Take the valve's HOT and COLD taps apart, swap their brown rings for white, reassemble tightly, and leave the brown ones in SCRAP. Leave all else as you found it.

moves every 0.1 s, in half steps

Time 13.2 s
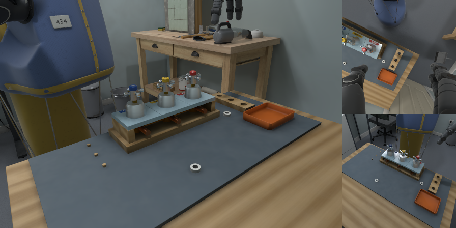C526 R545513453500600501552500586153t500408677i515590678m485590678e459406386

R499498504t500501500i500499500m500499500
R498490500t500509500i500491500m500491500
R493476497500498500500t500512500i500488500m500488500e487482507
R480476484500492500500t500511500i500489500m500489500e466462503
R460492466500486500500t500509499i500490499m500490499e455466481
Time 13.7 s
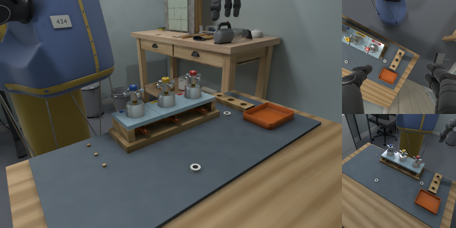C526 R543510451500600500549500587135t500421677i515578679m485578679e455402387

R445512446500480500500t500507500i500489500m500489500e455488450
R439530435500476500500t500506500i500489500m500489500e455504432
R437542434500476500500t500506500i500489500m500489500e458512429
R438548440500478500500t500507500i500489500m500489500e467528421
R441554445500478500500t500507500i500489500m500489500e475536423
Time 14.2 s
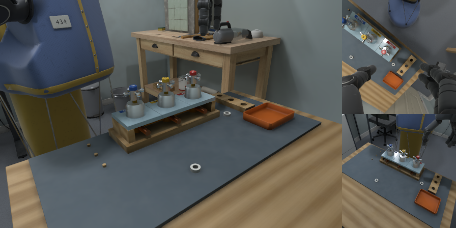C526 R528519434501600501530499595108t500431677i515561678m485561678e443402370

R445562446498478502500t500508500i500489500m500489500e477536433
R451572453498482502500t500508500i500488500m500488500e482534445
R457578462500484500500t500509500i500488500m500488500e489538451
R467574472500488500500t500509500i500488500m500488500e502538461
R480568484t500509500i500488500m500488500e513538473
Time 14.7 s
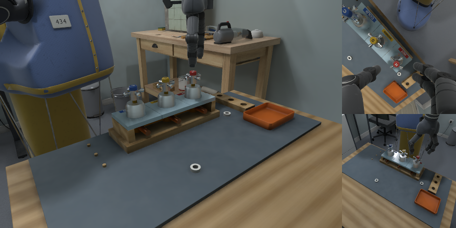C526 R517539423500600501515499599079t500443677i515544678m485544678e439411355

R493546495498498500500t500509500i500489500m500489500
R497520503t500510500i500495500m500495500
R499500504t500511500i500495500m500495500
Rt500512500
Rt500501500i500498500m500498500
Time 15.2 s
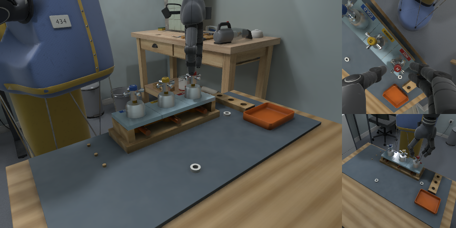C526 R516543422500600500515500599054t500459677i515535678m485535678e441414354

Rt500509498i500492498m500492498
Rt500505500i500500499m500500499
R501496506t500510498i500494499m500494499
Rt500501501i500503501m500503501
hold
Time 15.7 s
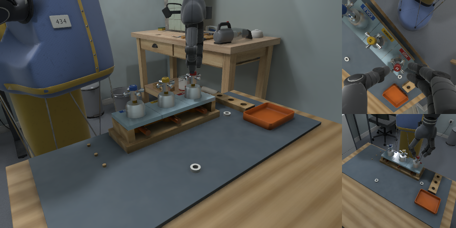C526 R517543423500600500515500599046t500465677i515532678m485532678e442414354

Rt500498501
Ri500502500m500502500
hold
R500504502
R500512500
R500526502
R498534502
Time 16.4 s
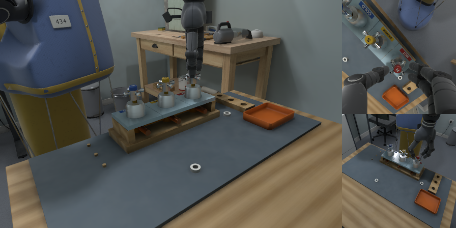C526 R517547422500600500515500599048t500464677i515534678m485534678e443416354

R499532504
R498522502
hold
R498502502
Rt500502500i500499500m500499500
Rt500506500i500495500m500495500
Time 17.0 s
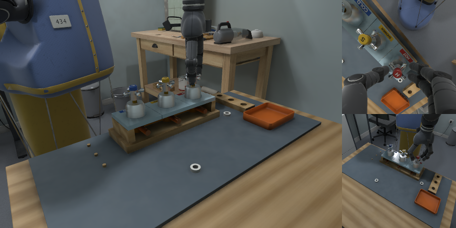C526 R517551422500600500515500599048t500464677i515534678m485534678e445419353

hold
Rt500506500i500495500m500495500
Rt500506500i500495500m500495500
Rt500506500i500495500m500495500
Rt500506500i500495500m500495500
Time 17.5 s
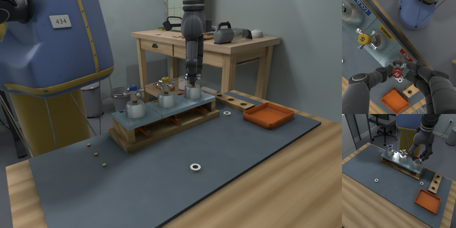C526 R517551422500600500515500599033t500473677i515528678m485528678e445419353

Rt500503499i500499500m500498500
Rt500506498i500496499m500496499
Rt500509496i500493497m500493497
Rt500510496i500492497m500492497
Rt500511496i500491497m500491497
hold
Rt500510497
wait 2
R499484504
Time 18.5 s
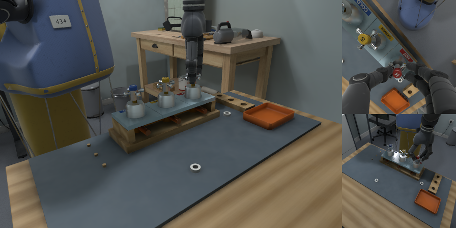C526 R517551422500600500515500599031t500474676i515527678m485527678e445419353

R500464502e484482503
R510460492e482478504
R525470472
R543490452
R557508432
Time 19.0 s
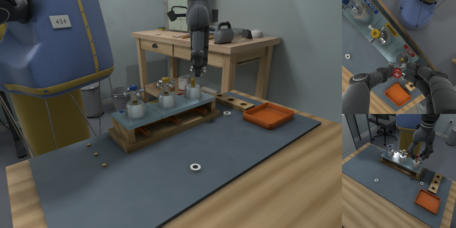C526 R522545417500600500515500599031t500474676i515527678m485527678e442416353

R564520425e514524491
R565524423e518524496
R564528425e522528497
R562534427e528536496
R561540430e532540497
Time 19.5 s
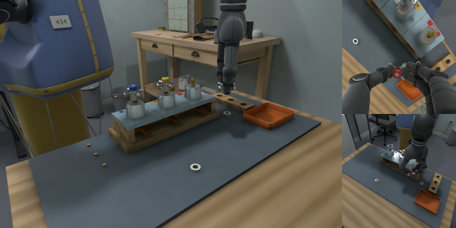C526 R539553397499600501515499599031t500474676i515527678m485527678e447423352

R559546430e535544499
R555556433e536552498
R551564440e536574486
R538576457e534588478
R523582475e531582481
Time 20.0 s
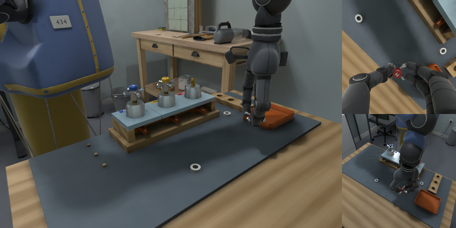C526 R553569380499600501515499599031t500474676i515527678m485527678e456438350

R510570490e525558491
R502550502e516536497
R499524504
hold
R498500502
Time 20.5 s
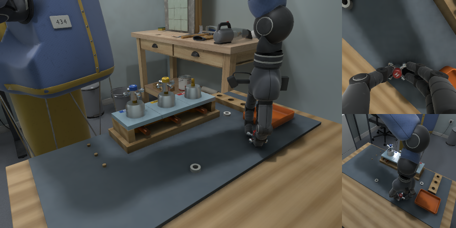C526 R554580379500600500515500599030t500474676i515527678m485527678e459446349

hold
Ri500492498m500492498
Rt500505499i500496499m500496499
Rt500499500i500501500m500501500
Rt500498500i500502500m500502500
Rt500497500i500503500m500503500
Rt500496500i500504500m500504500
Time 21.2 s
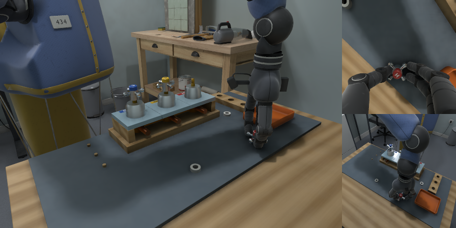C526 R555581379500600500515500599036t500472677i515529678m485529678e459446348

Rt500494500i500504500m500504500
hold
hold
hold
Rt500499500
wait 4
R498496502
hold
hold
R498494502t500499500i500501500m500501500
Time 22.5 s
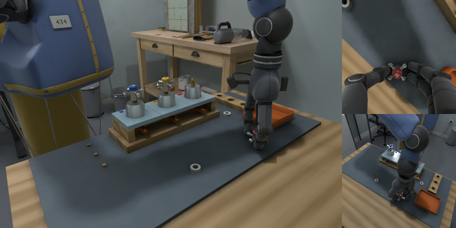C526 R554580379500600500515500599045t500466677i515533678m485533678e459446348

R498476502t500491500i500510500m500510500
R499454504t500489500i500512500m500512500
R497438507t500490500m500510500
R490432512
R476426530e478456505
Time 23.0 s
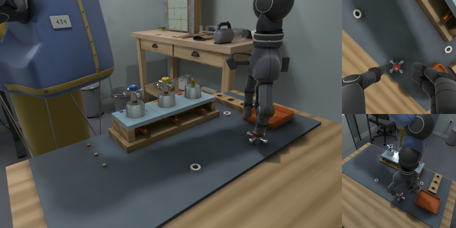C526 R553567380501600500515500599067t500454677i515544678m485544678e456440349

R460424550e472452502
R446432565e471456500
R439444570e473464498
R436454575e475470499
R435462577e477474499
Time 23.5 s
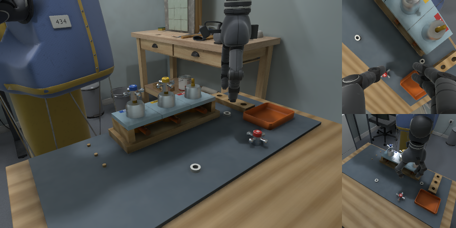C526 R538552397501600500515500599068t500454677i515544678m485544678e447428348

R433468580e482478500
R432470582e486480501
R432478584e490486502
R434484582e495490503
R445498569e500498502
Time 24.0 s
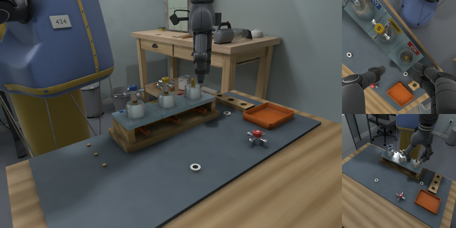C526 R521547416501600499515500599068t500454677i515544678m485544678e443422349

R460506550e504504501
R478508529
hold
hold
hold
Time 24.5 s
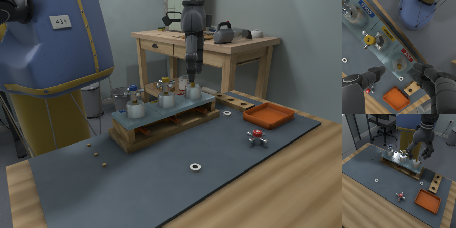C526 R517548421500600500515500599068t500454677i515545678m485544678e444422350

R499510504
R501524504
R500544502
R500556502
R498554502e521534491
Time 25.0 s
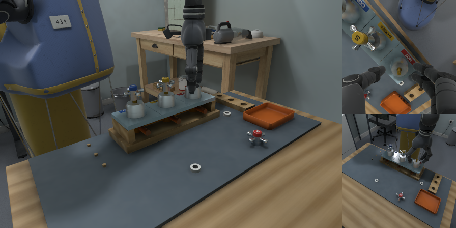C526 R517558421500600500515500599068t500454677i515545678m485544678e447427349

R498540502e515524495
R499522504e507516496
Re501510496
hold
R498496502t500504500i500496500m500496500
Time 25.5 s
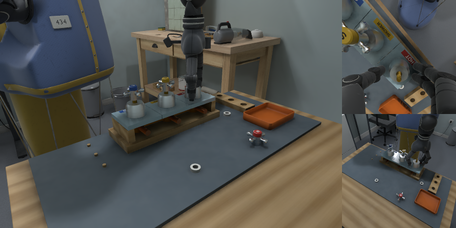C526 R517563421500600500515500599068t500454677i515544678m485544678e449430349

Rt500505500i500495500m500495500
Rt500505500
Rt500505500i500495500m500495500
Rt500505500i500495500m500495500
Rt500505500m500495500
Rt500505500i500495500m500495500
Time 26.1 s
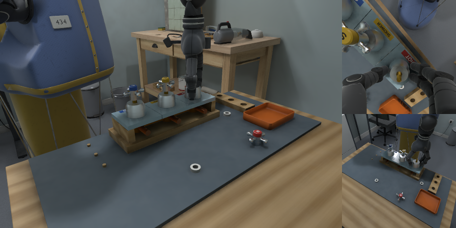C526 R517563421500600500515500599052t500462677i515537678m485537678e449430349

Rt500505500i500495500m500495500
Rt500501500m500495500
Rt500501500i500501500m500499500
Rt500507498i500496499m500496499
Rt500514496i500492498m500492498
Rt500518495i500488497m500488497
hold
Ri500488498m500488497
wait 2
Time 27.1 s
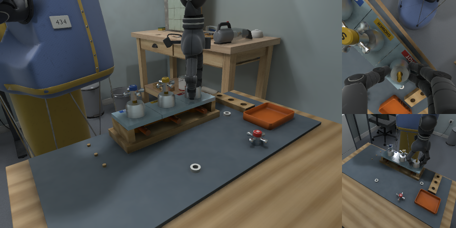C526 R517563421500600500515500599045t500466676i515533678m485533678e449430349

R501474504m500488497
R500452502
R498438502500500500500
R498438502e478466503
R502442500e478468505
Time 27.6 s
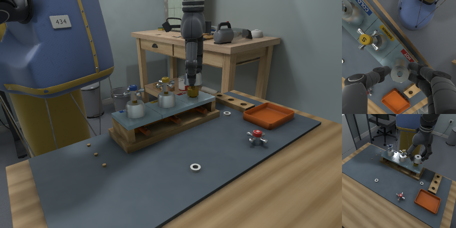C526 R517550421500600501515499599045t500466676i515533678m485533678e445424349

R509448492e482474504
R522470469e487492495
R539490445e494506489
R552518427e503524485
R557534420e511532485
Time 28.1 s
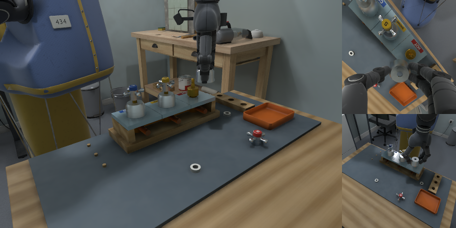C526 R526548409500600501515499599045t500466676i515533678m485533678e442422348

R553550423e517538486
R550560428e521546485
R542574440e528554488
R535586452e530560487
R520594471e530564487
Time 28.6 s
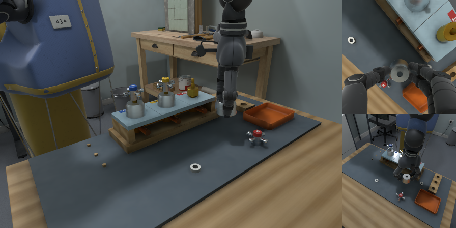C526 R538567392499600501515499599045t500466676i515533678m485533678e448434345

R510592488e528562490
R502572498e521546493
R500544502e513534493
R498518502e507520496
hold
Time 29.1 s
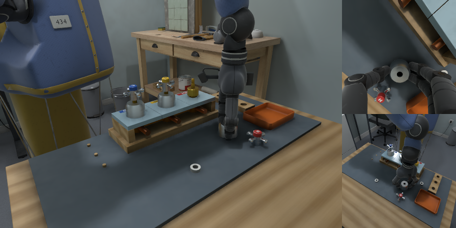C526 R539580391500600501515499599045t500466676i515533678m485533678e453444344

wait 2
Rt500512497i500491498m500491498
Rt500504499i500497499m500497499
Rt500499500i500501500m500501500
Rt500498500i500502500m500502500
Rt500497500i500503500m500503500
Rt500496500i500504500m500504500
Rt500491500i500509500m500509500
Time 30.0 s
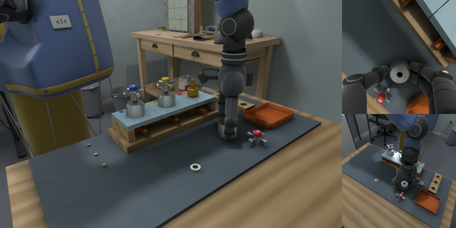C526 R538581391500600500515500599052t500462676i515536678m485537678e453444344

Rt500493500i500507500m500507500
hold
Rm500501500
hold
hold
R498478502
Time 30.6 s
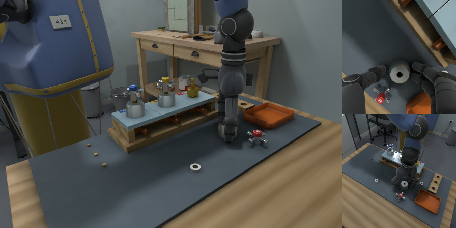C526 R538581391500600500515500599065t500456676i515543678m485543678e453444344

R499456504
R499440504
R497432507t500504500i500496500m500496500
R490422519t500511500i500489500m500489500e482456510
R479414533t500504500i500497500m500497500e478448513
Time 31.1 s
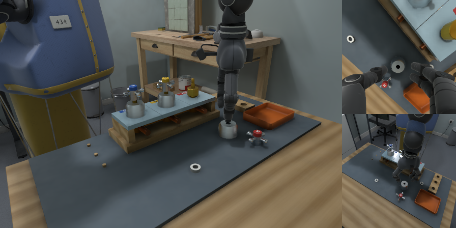C526 R537564393500600500515500599054t500461676i515537678m485537678e448435344

R468418550t500502500i500498500m500498500e478452513
R460428562t500504500i500495500m500495500e479460509
R454442569t500507499i500494499m500495499e484466510
R449454574t500503500i500497500m500498500e488472511
R445466579t500503500i500498500m500498500e494478511
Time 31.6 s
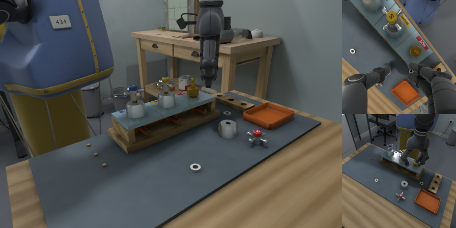C526 R525548409501600500515500599044t500466676i515533678m485533677e443424347

R447478579t500507498i500494499m500494499e500486510
R459496566t500502500i500499500m500499500e508498507
R471512547t500507498i500494499m500495499e511508502
R485510526t500496502i500502501m500501501
Rm500501501
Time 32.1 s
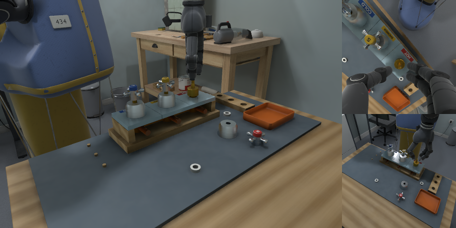C526 R517548421500600500515500599037t500470676i515529678m485530677e444422350

R498498502
Rt500498500
R498500502
R500508502
R500520502
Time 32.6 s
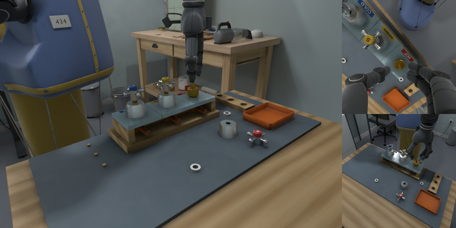C526 R517550421500600500515500599042t500467677i515531678m485531678e444422349

R498540502
R498554502
R498552502e519534494
R500538502e513524495
R498520502
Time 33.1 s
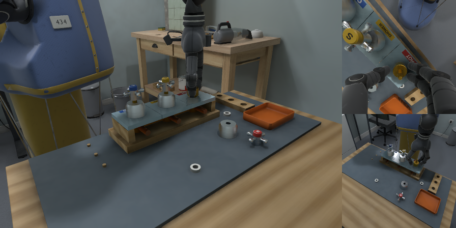C526 R517562421500600500515500599042t500467676i515531678m485531678e448429349

hold
R499498504
Rt500504500i500496500m500496500
Rt500505500i500495500m500495500
Ri500495500m500495500
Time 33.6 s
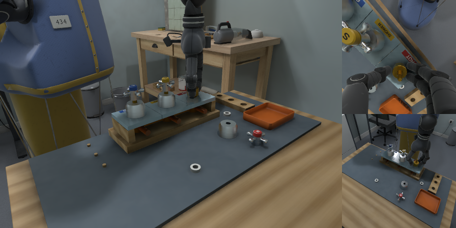C526 R517562421500600500515500599035t500471676i515528678m485528678e449430348

Rt500505500i500495500m500495500
Rt500505500i500495500m500495500
Rt500505500i500495500m500495500
Rt500499500i500495500m500499500
Rt500505499i500496499m500496499
Rt500514495i500490496m500489496
Rt500523491i500484494m500483494
Rt500524490i500482493m500482493
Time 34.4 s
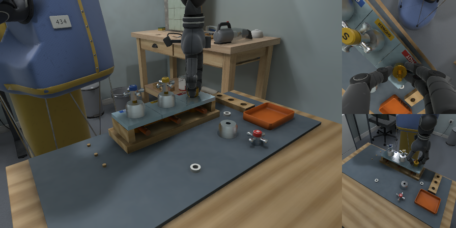C526 R517562421500600501515500599024t500476676i515522678m485522678e449430348

Rt500524490i500482493m500481493
hold
hold
R500496502500472500500
R500496502500442500500
R500496502500420500500e499478515
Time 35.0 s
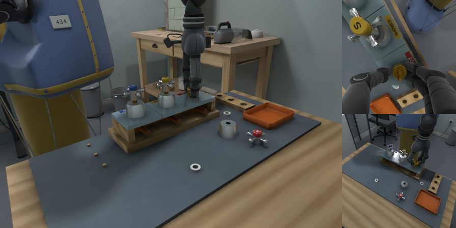C526 R517562421500600501489499599024t500476676i515522678m485522678e449429349

R500496502498408500500
R501496504498402498500
R501496504500400498500e497478515
R498496502500398500500
R498496502500398500500e498474521
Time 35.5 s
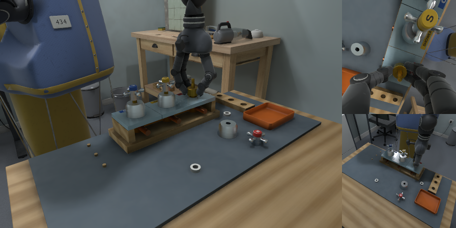C526 R517562421500600501415500553024t500476676i515522678m485522678e448422354

R498496502500398500500
R499496504500396500500e498472521
R498496502500396500500
R498494502500396498500
R498496502500396498500e499474523
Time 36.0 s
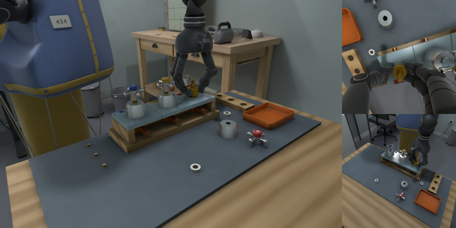C526 R517562421500600501407500464024t500476676i515522678m485522678e448415359

R498496502500396498500
R498494502500396500500e498472529
R498494502500396500500
R498494500500396500500
R498496500500396498500e498474527
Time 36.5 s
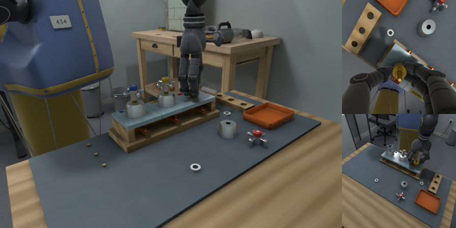C526 R517562422499600500474500403024t500476676i515522678m485522678e448408367

R498494500500396498500
R498494500500394500500
R498494500500396500500e498476529
R498494500500398500500
R498496500500410500500e499502496
